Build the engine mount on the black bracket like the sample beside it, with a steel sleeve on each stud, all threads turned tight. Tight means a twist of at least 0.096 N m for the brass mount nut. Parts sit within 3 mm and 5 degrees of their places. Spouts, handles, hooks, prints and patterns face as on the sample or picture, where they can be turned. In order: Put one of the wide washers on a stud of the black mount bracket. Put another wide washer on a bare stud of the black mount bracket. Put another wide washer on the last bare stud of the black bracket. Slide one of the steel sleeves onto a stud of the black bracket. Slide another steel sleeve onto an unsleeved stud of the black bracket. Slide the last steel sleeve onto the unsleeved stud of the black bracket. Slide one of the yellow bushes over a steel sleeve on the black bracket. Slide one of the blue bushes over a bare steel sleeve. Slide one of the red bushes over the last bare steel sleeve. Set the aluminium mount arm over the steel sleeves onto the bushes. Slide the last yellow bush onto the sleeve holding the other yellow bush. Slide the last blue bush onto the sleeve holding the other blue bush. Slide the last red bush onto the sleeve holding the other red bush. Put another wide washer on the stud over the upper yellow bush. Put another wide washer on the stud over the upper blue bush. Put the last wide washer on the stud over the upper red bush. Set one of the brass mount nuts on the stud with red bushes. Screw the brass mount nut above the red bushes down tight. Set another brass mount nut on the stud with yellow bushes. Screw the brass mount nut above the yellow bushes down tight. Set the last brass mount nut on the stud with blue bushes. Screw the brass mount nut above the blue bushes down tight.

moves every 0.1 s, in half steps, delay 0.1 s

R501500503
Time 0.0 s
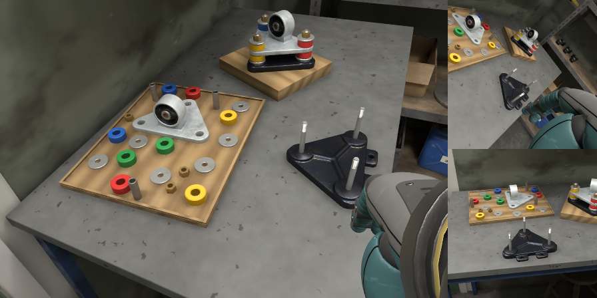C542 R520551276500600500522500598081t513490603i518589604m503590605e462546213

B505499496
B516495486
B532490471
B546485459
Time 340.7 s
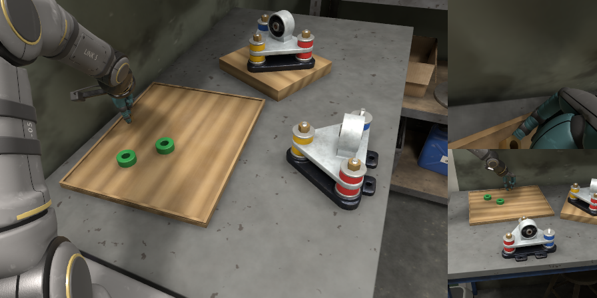C542 R435620419500600500485500599009t513522604i513551606m505536562e441527330

hold
R503498499t501512497m500500497
R503490499m500500497
R506482499
R517470497
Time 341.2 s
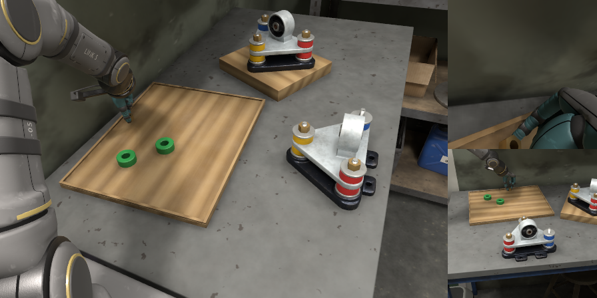C542 R435620419500600500485500599007t513524604i513550605m506536558e441527330

R532462493m500500497e504484481
R559464487500502500500
R582472483500504500500
R607478478500506500500
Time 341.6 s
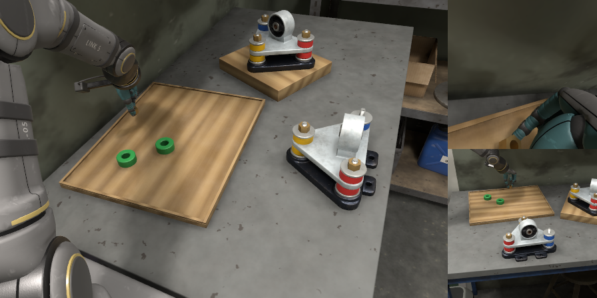C542 R441614418500600500485500599007t513524604i513550605m506537555e442525327

R619478475m500501498
R626478472499504502500
R628480471499504502500
R628480471500506500500
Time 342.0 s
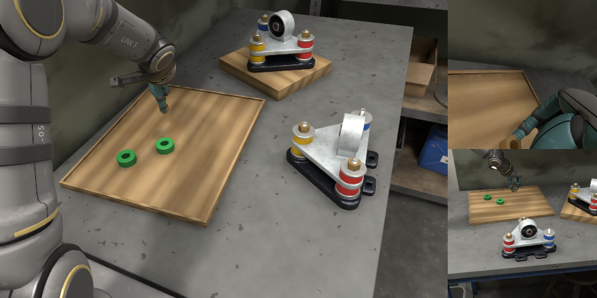C542 R461610413500600500488500599008t513524604i513550605m506537553e451522323

R627480473500506500500
R628478471500506500500
R627478473500506500500
R627480470
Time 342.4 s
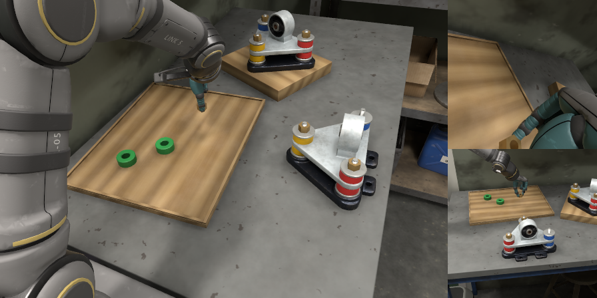C542 R484607409499600500492500600008t513524604i513550605m506538553e460521321

R626480472498504499500
R626480472498506499500e537516506
R627480473e539520510
R626480472500506500500e544524510
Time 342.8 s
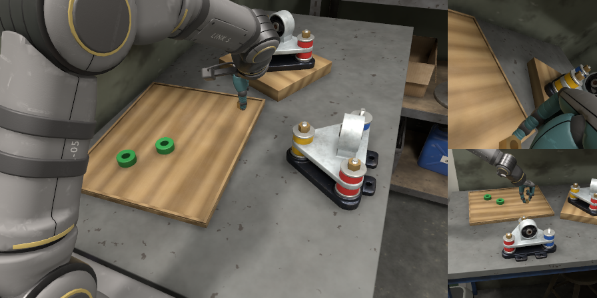C542 R506603404500600499495501600008t513524604i513550605m506538553e467523321

R628480471e551530510
R628480471500506500500
R626480472501506498500
R626478472501506498500
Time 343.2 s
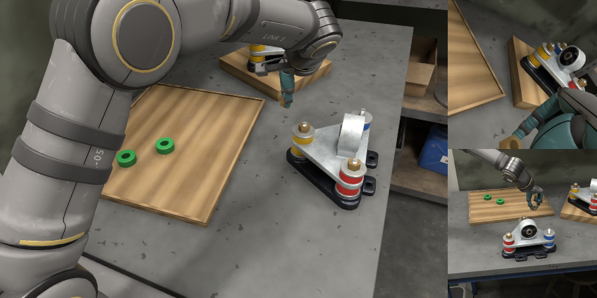C542 R528600399500600499497501600008t513524604i513550605m506538553e475528323

R623478472501506498500
R619480475
R608484477500504500500
R588490480500504500500
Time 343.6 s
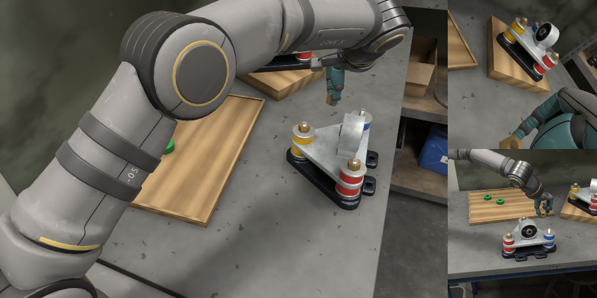C542 R549596394500600499501501600008t513524604i513550605m506538553e487537324

R571496485
R547506491t502512497
R528512495
R511510498
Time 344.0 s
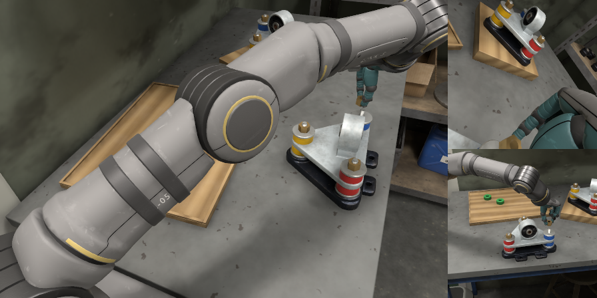C542 R561596392500600499502501600008t513524604i513550605m506538553e497551324

hold
hold
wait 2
R502502501
R503508499
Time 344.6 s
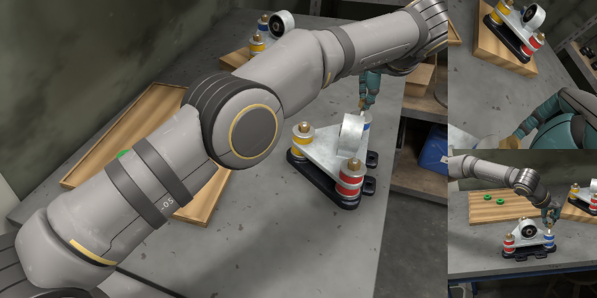C542 R562597392500600500502500600008t514524604i513551605m506538553e498553323

R503510499
R501510498
R500510500
R500510500
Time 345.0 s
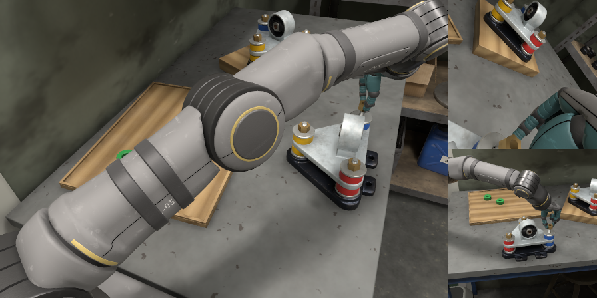C542 R562599392500600499502501600008t514524604i513551605m506538553e499554323

R500512500
R500514500
R500512500
R500510500
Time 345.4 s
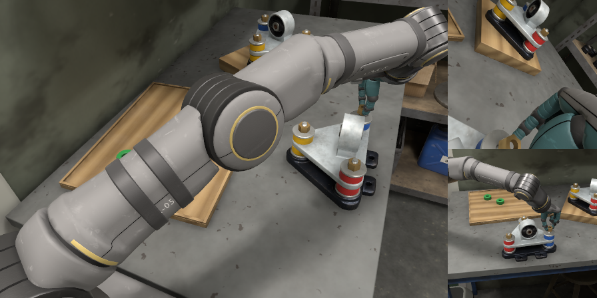C542 R562601392500600500502500600008t514524604i513550605m506538553e499554324

hold
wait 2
R498500499t500506499i501495499
R498500496t500501500i500499500
Rt500499500i500501500
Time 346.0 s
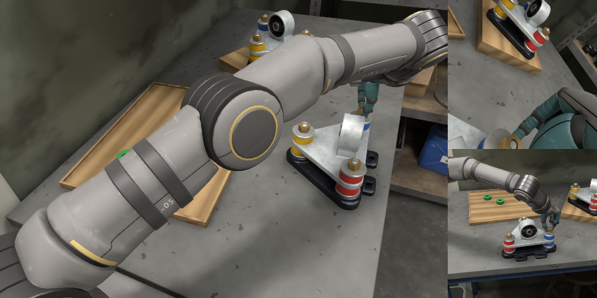C542 R562602391500600500502500600008t514524604i513551605m506538553e498554324

R498500496t500498500i500501500
R498500499t500497500i500501499
hold
Rt501500500
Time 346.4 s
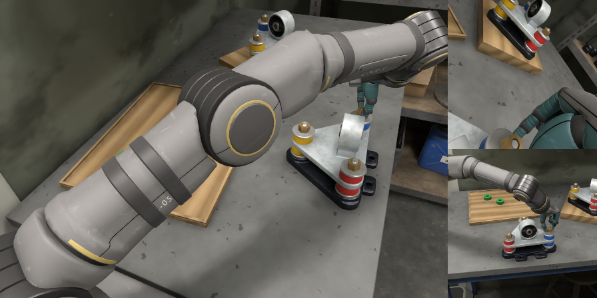C542 R562602391500600500502500600011t514522604i513554606m506538553e498552323

Rt499504500m500499510
Rt499506500i500501500
hold
Rt499501500
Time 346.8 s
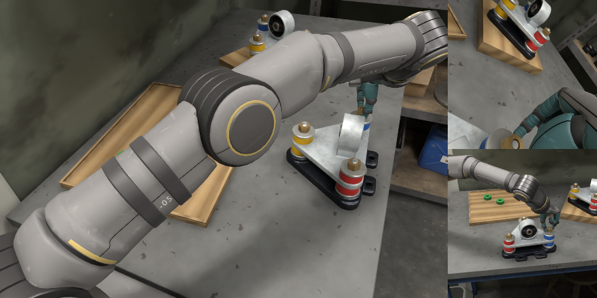C542 R562602391500600500502500600009t513524605i513554605m506536559e498552324

Rt500504499i500496499m499500500
Rt500508498i501492498m500500498
Rt500510497i501489497m500500497
hold
Rt500511497m500500497
Rt501511497
Rm500500497
hold
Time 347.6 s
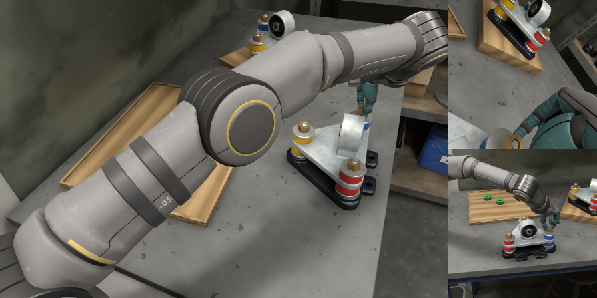C542 R562602391500600500502500600006t513526604i513553605m506536558e498552324

hold
Rm500500497
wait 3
Rm500501499
hold
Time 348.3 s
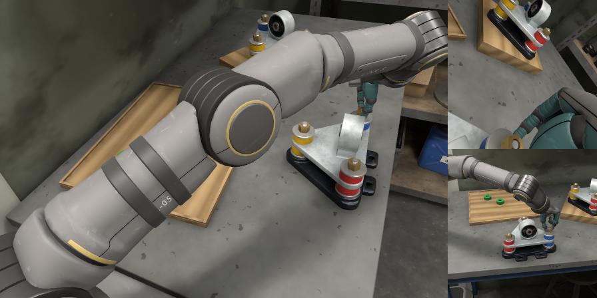C542 R562602391500600500502500600007t513526604i513553605m506537553e498552324

hold
Rt501505498i501495498m500499501
Rt500496500i500504500m500499502
Rt498495500i501505500m500499503
Rt494497500i505503500m500500503
Rt490501500i510499500
Rt488505500i512495500m500500502
